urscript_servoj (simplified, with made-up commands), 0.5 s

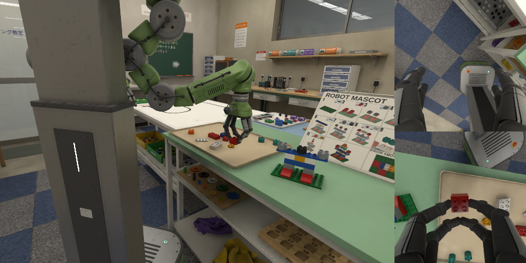R joints 68 -52 76 88 120 148 -9, 179 -445 96, 0 0 -100, 49 87 0, 25, tips 18 -21 146, 18 20 146, -18 5 141, -18 -5 141. L joints 6 -45 93 69 71 -160 155, 396 231 156, 0 0 -100, 0 -100 0, 126, tips 18 74 147, 18 -74 147, -18 -74 147, -18 74 147. Torso joints 659. Base. Camera -630 -495 369, 92 25 -30, 27 -96 1
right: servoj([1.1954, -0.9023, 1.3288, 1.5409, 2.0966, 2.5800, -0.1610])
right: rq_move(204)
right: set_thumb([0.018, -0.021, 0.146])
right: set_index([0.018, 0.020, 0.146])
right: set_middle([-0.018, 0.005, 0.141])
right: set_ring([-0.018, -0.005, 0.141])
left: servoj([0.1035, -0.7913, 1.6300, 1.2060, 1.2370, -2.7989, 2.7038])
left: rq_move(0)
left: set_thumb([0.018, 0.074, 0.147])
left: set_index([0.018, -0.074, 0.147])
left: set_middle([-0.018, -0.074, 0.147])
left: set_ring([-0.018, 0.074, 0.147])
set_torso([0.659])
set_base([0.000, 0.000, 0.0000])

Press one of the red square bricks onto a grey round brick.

right: servoj([1.3848, -0.4745, 1.5696, 0.9079, 2.0106, 2.6786, -0.5597])
right: rq_move(235)
right: set_thumb([0.018, 0.003, 0.136])
right: set_index([0.018, -0.014, 0.129])
right: set_middle([-0.018, -0.012, 0.132])
right: set_ring([-0.018, 0.013, 0.131])
set_base([0.000, 0.000, 0.0001])
